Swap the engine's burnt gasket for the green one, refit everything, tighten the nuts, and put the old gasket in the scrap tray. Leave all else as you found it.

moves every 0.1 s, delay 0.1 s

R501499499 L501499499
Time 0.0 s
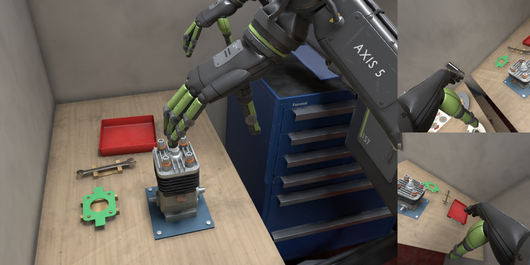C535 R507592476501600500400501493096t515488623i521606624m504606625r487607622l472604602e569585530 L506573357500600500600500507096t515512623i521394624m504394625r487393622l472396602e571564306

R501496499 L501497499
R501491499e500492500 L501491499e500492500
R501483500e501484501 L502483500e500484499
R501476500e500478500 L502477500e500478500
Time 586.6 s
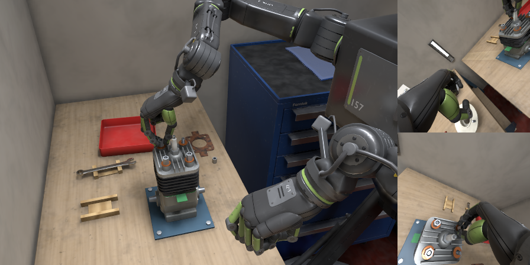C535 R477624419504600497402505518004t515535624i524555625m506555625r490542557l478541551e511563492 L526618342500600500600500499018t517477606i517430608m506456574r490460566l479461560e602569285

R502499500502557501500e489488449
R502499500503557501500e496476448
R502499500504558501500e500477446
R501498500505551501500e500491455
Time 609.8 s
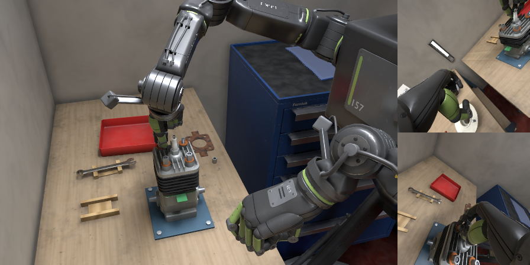C535 R477625419499600501492499600006t508536623i525558626m506557624r490543556l478542550e507555460 L526618342500600500600500499018t517477606i517430608m506456574r490460566l479461560e602570284

R500498501t506485501i499514500m500518501r500498506l501498505
R501495501t505491501i499508500m500510501r500499505l500498504
R502491501t503498500m500502500r500500503l501499506
R502485501m500497500r500500502e505486498
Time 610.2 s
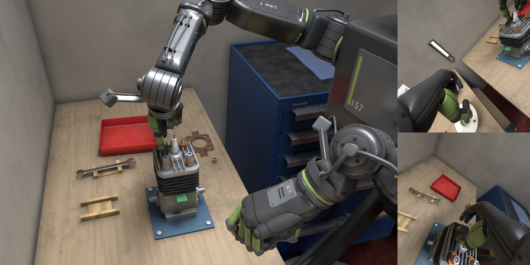C535 R477624419499600501491499600034t514522624i524571626m506573625r490541561l478540555e507555460 L526618342500600500600500499018t517477606i517430608m506456574r490460566l479461560e602570285

R501479501500498500500i500499500r500500502l501500504e507480496
R502476503500492500500r500500502l500500502e508480504
R505477507500484499500r500500502
R507486513499471499500r500500502l500500501
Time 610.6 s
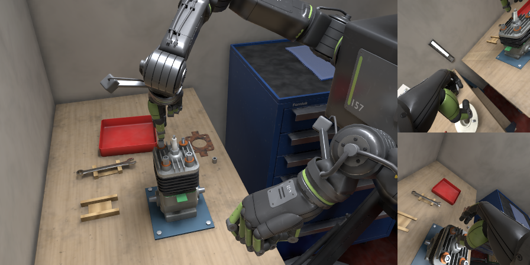C535 R477615420499600501483499598032t515523624i524570626m506570625r490540563l478539559e510547461 L526618342500600500600500499018t517477606i517430608m506456574r490460566l479461560e602570284

R508495517499460500500r500500502
R509499519499456500500
R510499518500455499500
R510499518500455499500r500500501
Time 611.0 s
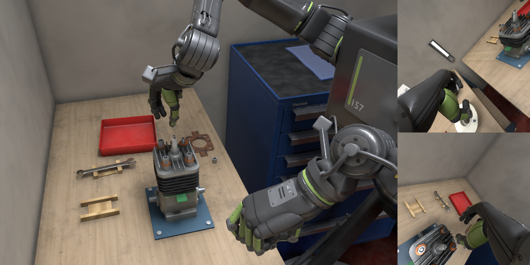C535 R480612426499600499436500577032t515523624i524570626m506570625r490540565l478539559e513543478 L526618342500600500600500499018t517477606i517430608m506456574r490460566l479461560e602570284

R510499518500455500500
R510499517500454500500
R511499517500454499500
R510499518500454499500
